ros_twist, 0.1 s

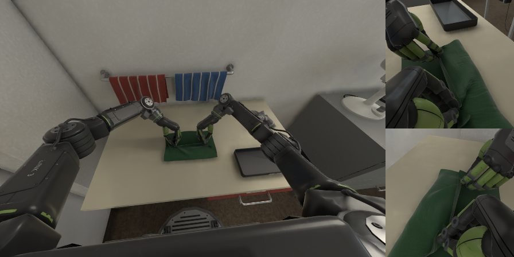R 455 -106 812, -54 3 -84, 5 100 0, 0, tips 13 46 122, 23 45 124, 3 52 126, -13 47 122, -28 49 109. L 460 56 813, -53 -1 -85, -2 100 0, 0, tips 16 -45 121, 21 -58 125, 4 -55 125, -13 -50 122, -28 -52 109. Base. Head -6 50. Camera 101 -8 1357, 63 -6 -77, -10 -100 0

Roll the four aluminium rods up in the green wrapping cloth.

right_twist: {linear: {x: 0.016, y: -0.006, z: -0.004}, angular: {x: -0.07, y: 0.05, z: 0.00}}
right_gripper: {position: 0.000}
right_thumb: {thumb_x: 0.000, thumb_y: 0.000, thumb_z: 0.000}
right_index: {index_x: 0.000, index_y: 0.000, index_z: 0.000}
right_middle: {middle_x: 0.000, middle_y: 0.000, middle_z: 0.000}
right_ring: {ring_x: 0.000, ring_y: 0.000, ring_z: 0.000}
right_little: {little_x: 0.000, little_y: 0.000, little_z: 0.000}
left_twist: {linear: {x: 0.013, y: 0.001, z: -0.009}, angular: {x: 0.00, y: 0.00, z: 0.00}}
left_gripper: {position: 0.000}
left_thumb: {thumb_x: 0.000, thumb_y: 0.000, thumb_z: 0.000}
left_index: {index_x: 0.000, index_y: 0.000, index_z: 0.000}
left_middle: {middle_x: 0.000, middle_y: 0.000, middle_z: 0.000}
left_ring: {ring_x: 0.000, ring_y: 0.000, ring_z: 0.000}
left_little: {little_x: 0.000, little_y: 0.000, little_z: 0.000}
cmd_vel: {linear: {x: 0.000, y: 0.000}, angular: {z: 0.00}}
head: {pan: 0.00, tilt: 0.00}
